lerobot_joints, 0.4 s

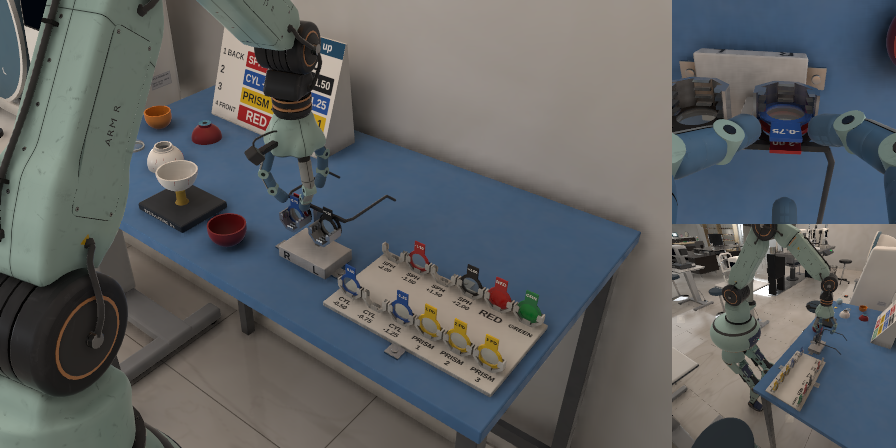R joints -5 22 103 -1 47 -47, 473 42 106, 1 0 -100, 60 80 1, 53, tips 0 -25 146, 21 13 146, -47 27 147. Torso joints 270. Base. Camera -292 -488 688, 70 42 -57, 50 -86 -2
{"j1.pos": -5.0, "j2.pos": 21.5, "j3.pos": 103.0, "j4.pos": -1.0, "j5.pos": 46.5, "j6.pos": -47.4, "grip.pos": 38, "thumb_x.pos": 0.0, "thumb_y.pos": -24.7, "thumb_z.pos": 146.4, "index_x.pos": 21.5, "index_y.pos": 12.9, "index_z.pos": 146.4, "middle_x.pos": -46.8, "middle_y.pos": 27.5, "middle_z.pos": 146.7, "t1.pos": 269.9, "forward.pos": 0.0, "left.pos": 0.0, "turn_left.pos": 0.0}

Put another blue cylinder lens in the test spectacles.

{"j1.pos": -2.7, "j2.pos": 18.9, "j3.pos": 103.8, "j4.pos": -0.5, "j5.pos": 48.3, "j6.pos": -49.8, "grip.pos": 38, "thumb_x.pos": 0.0, "thumb_y.pos": -24.6, "thumb_z.pos": 146.4, "index_x.pos": 21.7, "index_y.pos": 13.3, "index_z.pos": 146.4, "middle_x.pos": -46.5, "middle_y.pos": 27.4, "middle_z.pos": 146.7, "t1.pos": 269.9, "forward.pos": -0.1, "left.pos": 0.0, "turn_left.pos": 0.0}
